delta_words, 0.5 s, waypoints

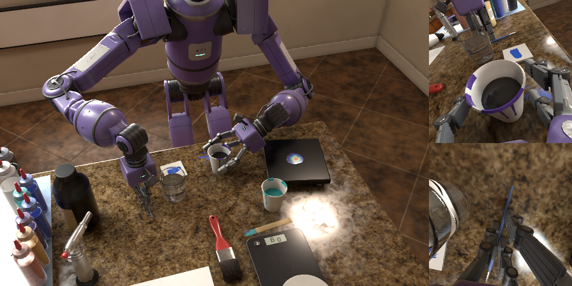R -249 1024 874, 0 100 0, -89 0 -46, 6. L -18 996 1004, -81 47 -37, -36 11 93, 92. Camera 1042, -2 67 74, 100 3 0

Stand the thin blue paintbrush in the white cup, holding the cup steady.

R up 14 ccw 1 close 6 L right 0 tipaway 0
